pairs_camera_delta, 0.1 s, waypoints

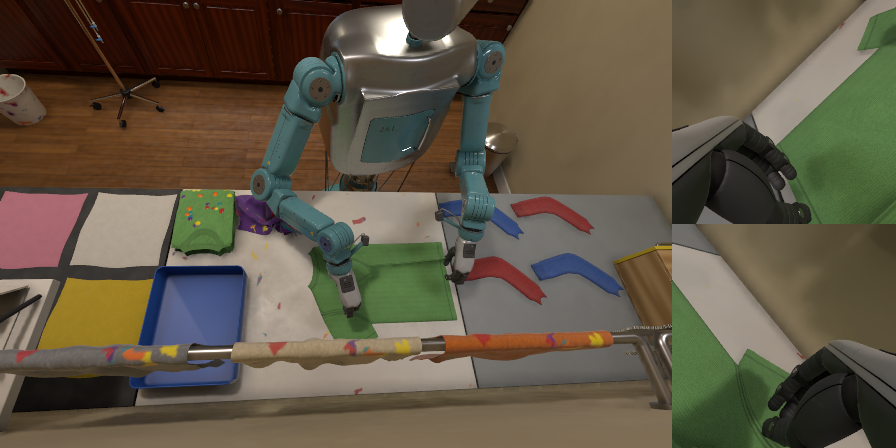R 33 220 839, -6 52 85, 30 82 -48, 8, tips 15 36 124, 21 58 125, 4 58 125. L 340 137 905, -9 45 89, -3 -89 45, 26, tips 15 -26 125, 21 -67 126, 4 -67 125. Base. Camera 905, 9 -45 -89

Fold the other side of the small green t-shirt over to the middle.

R: position x=+0 y=+5 z=-3 rotation rx=+0.2 ry=+0.0 rz=-0.2 grip=+6 thumb thumb_x=+0 thumb_y=-5 thumb_z=+0 index index_x=+0 index_y=+5 index_z=+0 middle middle_x=+0 middle_y=+5 middle_z=+0 | L: position x=+0 y=+4 z=-2 rotation rx=+0.0 ry=+0.0 rz=-0.4 grip=+3 thumb thumb_x=+0 thumb_y=+2 thumb_z=-1 index index_x=+0 index_y=-1 index_z=+0 middle middle_x=+0 middle_y=-2 middle_z=+0 | base forward=+0 left=+0 turn_left=+0.0
